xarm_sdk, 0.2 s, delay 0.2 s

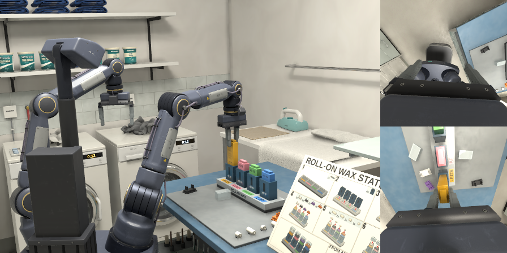R 401 -520 204, 0 0 -100, -50 87 0, 23. L 373 -55 311, 0 0 -100, 0 -100 0, 110. Base. Camera -1294 -471 622, 98 7 -20, 6 -100 -4
right.set_servo_cartesian([400.8, -520.3, 203.7, 179.9, 0.2, -150.1])
right.set_gripper_position(181)
left.set_servo_cartesian([373.4, -55.4, 311.2, -179.9, 0.1, 0.0])
left.set_gripper_position(850)
base.move(0.0, 0.0, 0.0)

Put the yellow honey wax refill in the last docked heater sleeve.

right.set_servo_cartesian([400.9, -520.5, 149.0, 179.9, 0.2, -150.1])
right.set_gripper_position(143)
left.set_servo_cartesian([373.3, -55.4, 311.4, -179.9, 0.1, 0.0])
base.move(0.1, -0.1, 0.0)
